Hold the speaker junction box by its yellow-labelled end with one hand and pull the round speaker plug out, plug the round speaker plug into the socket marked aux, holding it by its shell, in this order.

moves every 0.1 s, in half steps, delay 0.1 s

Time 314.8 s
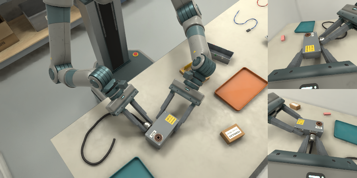C556 R497696331560563451437500422031e395693406 L515695332445553435424499565073e552666461

R493498513500484502500
R491498511502492502500
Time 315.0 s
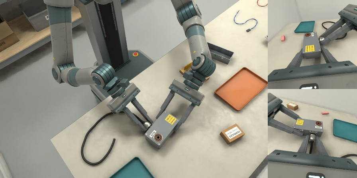C556 R498696332558563449434500424030e398695408 L515695333445552435424499565073e552666461

R491498513502516500500
R497494508500518500500
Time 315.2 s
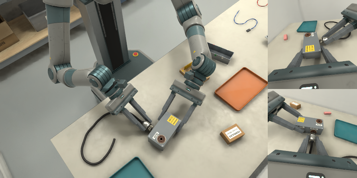C556 R496696332560564452438500422031e394693406 L517695331448552433421500561073e552666462

R501496506498502500500
R498496502500490500500
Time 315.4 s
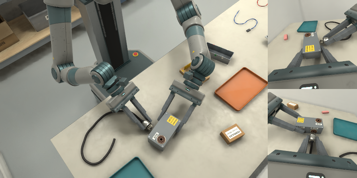C556 R496696333557564448433500426030e397695409 L517695331448552432421500561073e552666462

hold
hold
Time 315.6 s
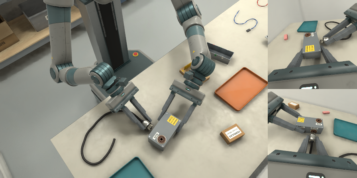C556 R496696333559564450435500424030e395694408 L517695331448552432421500561073e552666462

hold
hold
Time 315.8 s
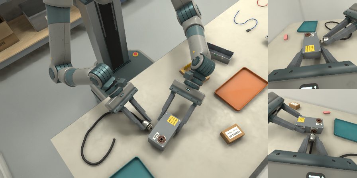C556 R496696333559564451436500423030e394694407 L517695331448552432421500561073e552666462

R500474500
R500454500504504498500
R504442500521518486500
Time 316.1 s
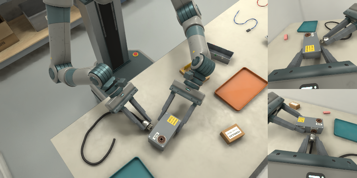C556 R496695333559564451436500423030e394694407 L517695331448552432421500561073e552666462

R508446499540532476500
R512454497551544468500e595516502
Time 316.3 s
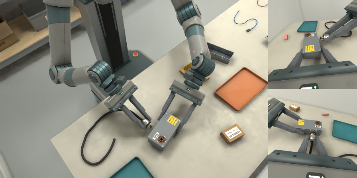C556 R496690333560564451434504425030e396693405 L517695331448552432421500561073e552666462

R514458497557550466500
R515462494557552466500
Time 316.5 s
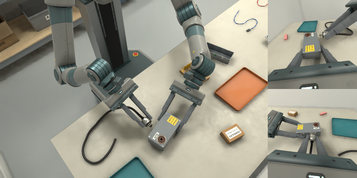C556 R497686332560565454427521435030e403694404 L517695331448552432421500561073e552666462

R515462492559552466500e589496488
R517466490559552468500e553480466
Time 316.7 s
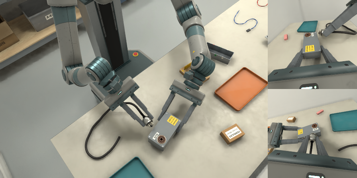C556 R498683332560567456422538451030e412695405 L517695331448552432421500561073e552666462

R517466488559552470500e521468448
R516470484557552470500e502462439
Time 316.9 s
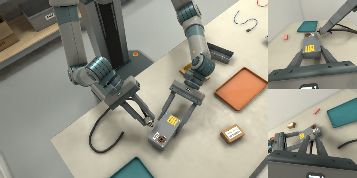C556 R500681331560568458420553471030e418694403 L517695331448552432421500561073e552666462

R518470482557552470500e493458438
R518474482559554472500e492458441
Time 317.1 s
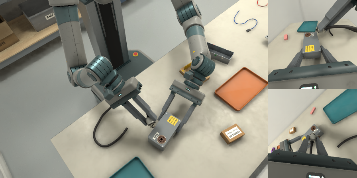C556 R501678329560569461423563492030e418691399 L517695331448552432421500561073e552666462

R518476482559554472500e502460447
R518480482560554474500e509464455
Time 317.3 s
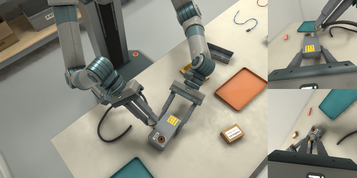C556 R503676327560571463429569515030e418688394 L517695331448552432421500561073e552666462

R518482480560556474500e514468462
R518484478560556476500e518468466
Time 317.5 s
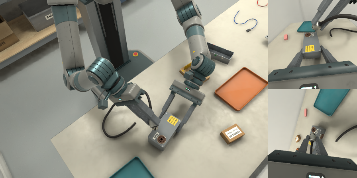C556 R504675326561572466438569537030e418685390 L517695331448552432421500561073e552666462

R518486478558556476500e517470468
R516490478558556478500e513470468
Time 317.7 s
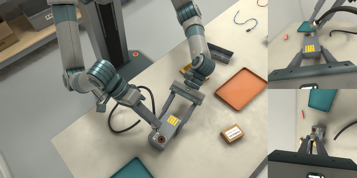C556 R506674324561573469451565558030e419682387 L517695331448552432421500561073e552666462

R514494478558558480500e517474474
R512498479558558480500e518476476
